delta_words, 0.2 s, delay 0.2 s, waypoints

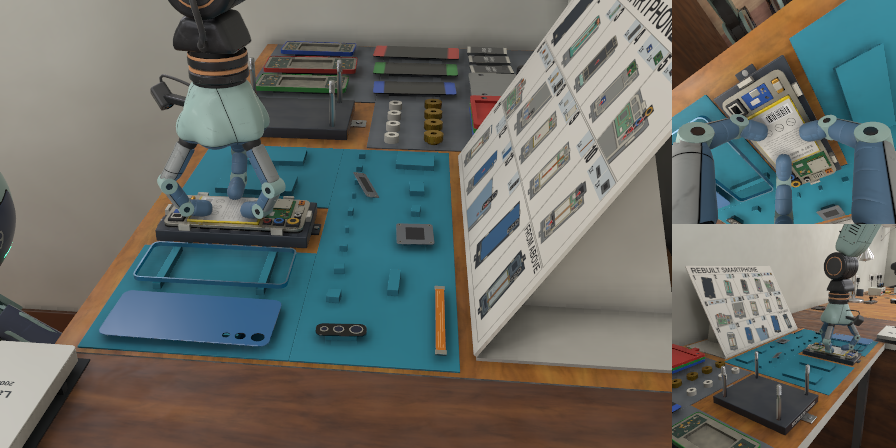R -117 383 741, 0 100 0, 91 0 40, 38, tips 0 -28 130, 23 13 130, -23 13 130. Base. Camera 399, 0 47 88, 100 0 0

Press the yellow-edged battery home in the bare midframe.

R left 1 up 8 tipaway 0 open 28t500485508i513508506m487508506 B500500500
